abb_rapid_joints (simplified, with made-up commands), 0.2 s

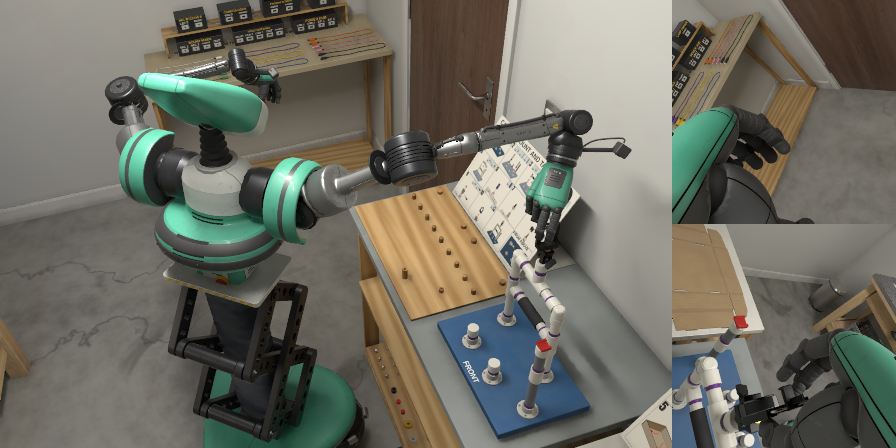R joints 4 127 -40 45 112 -115 121, 116 -751 415, 0 0 -100, -99 10 0, 31, tips 18 28 124, 21 80 125, 3 68 125, -9 33 67, -20 34 61. L joints 108 52 -90 109 70 -77 59, 533 157 308, 0 0 -100, -100 1 0, 60, tips 15 -9 124, 21 -84 125, 4 -84 125, -13 -85 122, -28 -87 109. Torso joints 286. Base. Camera -902 -783 1298, 66 35 -66, 41 -91 -7
T_ROB_R: MoveAbsJ [4.1,127.2,-39.7,45.5,111.6,-115.4,121.3], v10, fine, tool0;
T_ROB_R: g_MoveTo 31.3;
T_ROB_R: Set_thumb [17.5,27.6,124.0];
T_ROB_R: Set_index [21.0,79.9,125.0];
T_ROB_R: Set_middle [3.2,68.0,124.7];
T_ROB_R: Set_ring [-9.2,32.9,67.4];
T_ROB_R: Set_little [-19.7,34.3,60.6];
T_ROB_L: MoveAbsJ [108.5,51.8,-90.1,108.9,70.4,-77.2,59.0], v10, fine, tool0;
T_ROB_L: g_MoveTo 60.4;
T_ROB_L: Set_thumb [15.2,-8.8,124.1];
T_ROB_L: Set_index [20.8,-84.3,125.3];
T_ROB_L: Set_middle [3.9,-84.1,125.3];
T_ROB_L: Set_ring [-12.8,-84.9,121.7];
T_ROB_L: Set_little [-28.0,-87.0,109.0];
Set_torso [286.0];
Set_base [0.0,0.0,0.0];

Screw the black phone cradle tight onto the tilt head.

T_ROB_R: MoveAbsJ [6.8,131.1,-43.7,51.9,113.1,-110.6,117.8], v150, fine, tool0;
T_ROB_R: g_MoveTo 29.8;
T_ROB_R: Set_thumb [18.4,28.1,123.5];
T_ROB_R: Set_index [20.9,79.8,124.9];
T_ROB_R: Set_middle [3.2,66.8,124.4];
T_ROB_R: Set_ring [-9.5,32.9,67.4];
T_ROB_R: Set_little [-19.3,34.5,60.9];
T_ROB_L: MoveAbsJ [108.6,52.0,-90.0,109.0,70.5,-77.3,58.9], v10, fine, tool0;
T_ROB_L: g_MoveTo 60.1;
T_ROB_L: Set_thumb [15.3,-8.8,124.1];
T_ROB_L: Set_index [20.5,-84.4,125.3];
T_ROB_L: Set_middle [3.7,-84.6,125.3];
T_ROB_L: Set_ring [-12.8,-85.1,121.7];
T_ROB_L: Set_little [-28.0,-86.5,109.1];
Set_torso [285.1];
Set_base [0.0,-0.2,0.0];
